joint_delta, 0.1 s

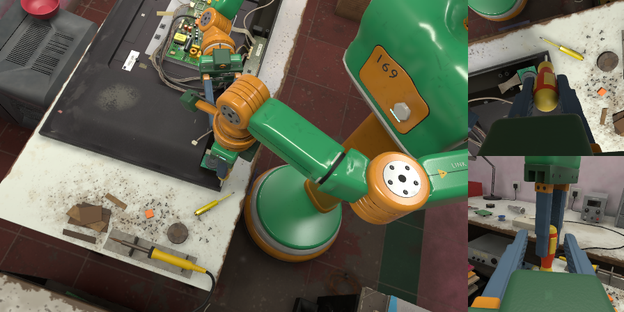R joints 43 74 -83 98 14 52 43, 358 -111 199, 34 94 1, 94 -34 -2, 42. L joints 92 -7 -91 59 -87 89 12, 388 -48 159, 0 -1 -100, 81 58 -1, 25. Torso joints 803. Camera 546 141 771, -27 -30 -92, -88 45 11

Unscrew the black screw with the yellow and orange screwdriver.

L498500503499496501204475
